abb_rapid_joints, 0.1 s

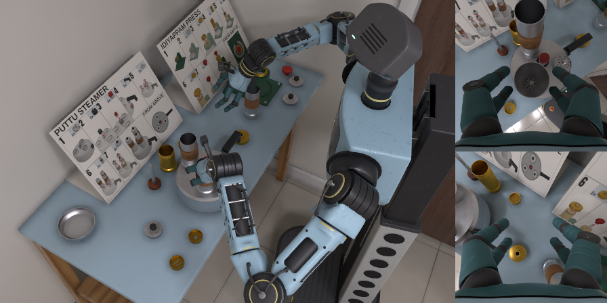R joints 32 67 -42 126 52 -66 123, 492 -224 924, 53 19 -83, 34 -94 0, 66, tips 18 -41 131, 19 41 131, -19 41 131, -19 -41 131. L joints 36 51 -43 130 57 -73 103, 451 96 956, 41 -45 -80, -74 -67 0, 64, tips 19 40 131, 19 -40 132, -19 -40 131, -19 40 131. Torso joints 693. Base. Camera 186 820 2022, 16 -59 -79, -96 -26 0
T_ROB_R: MoveAbsJ [32.4,66.7,-42.0,126.3,52.0,-66.1,122.8], vmax, fine, tool0;
T_ROB_R: g_MoveTo 65.9;
T_ROB_R: Set_thumb [18.2,-41.2,130.7];
T_ROB_R: Set_index [18.6,40.9,131.2];
T_ROB_R: Set_middle [-18.6,41.0,131.1];
T_ROB_R: Set_ring [-18.6,-41.1,131.1];
T_ROB_L: MoveAbsJ [35.9,51.0,-42.6,130.3,57.1,-73.1,103.0], vmax, fine, tool0;
T_ROB_L: g_MoveTo 64.3;
T_ROB_L: Set_thumb [18.9,40.2,130.8];
T_ROB_L: Set_index [18.6,-40.3,131.5];
T_ROB_L: Set_middle [-18.6,-40.0,131.2];
T_ROB_L: Set_ring [-18.6,39.6,130.8];
Set_torso [693.5];
Set_base [0.0,0.0,0.0];

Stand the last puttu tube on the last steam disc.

T_ROB_R: MoveAbsJ [25.9,89.8,-37.9,130.5,73.5,-48.2,105.5], vmax, fine, tool0;
T_ROB_R: g_MoveTo 66.2;
T_ROB_R: Set_thumb [18.2,-41.3,130.8];
T_ROB_R: Set_index [18.6,40.4,131.2];
T_ROB_R: Set_middle [-18.6,40.7,131.1];
T_ROB_R: Set_ring [-18.6,-41.4,131.1];
T_ROB_L: MoveAbsJ [42.4,51.3,-37.2,131.7,63.7,-81.3,107.9], vmax, fine, tool0;
T_ROB_L: g_MoveTo 62.8;
T_ROB_L: Set_thumb [18.9,37.3,130.8];
T_ROB_L: Set_index [18.6,-38.0,131.0];
T_ROB_L: Set_middle [-18.6,-37.1,131.2];
T_ROB_L: Set_ring [-18.6,36.8,130.9];
